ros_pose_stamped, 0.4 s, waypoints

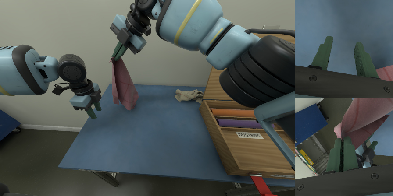R 594 164 312, 6 65 -75, -23 -72 -65, 2. L 471 261 107, -1 0 -100, 100 0 -1, 37. Base. Head 5 42. Camera 207 7 450, 74 6 -67, 9 -100 0
right_pose: {position: {x: 0.5945, y: 0.1642, z: 0.3124}, orientation: {x: -0.928, y: 0.121, z: 0.011, w: 0.351}}
right_gripper: {position: 0.0025}
left_pose: {position: {x: 0.4715, y: 0.2611, z: 0.1073}, orientation: {x: -0.707, y: -0.707, z: 0.004, w: 0.003}}
left_gripper: {position: 0.0373}
base: {forward: 0.0000, left: 0.0000, turn_left: 0.000}
head: {pan: 0.086, tilt: 0.732}

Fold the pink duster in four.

right_pose: {position: {x: 0.5936, y: 0.1632, z: 0.3075}, orientation: {x: -0.928, y: 0.128, z: 0.018, w: 0.350}}
right_gripper: {position: 0.0000}
left_pose: {position: {x: 0.4714, y: 0.2610, z: 0.1075}, orientation: {x: -0.707, y: -0.707, z: 0.004, w: 0.003}}
head: {pan: 0.084, tilt: 0.732}
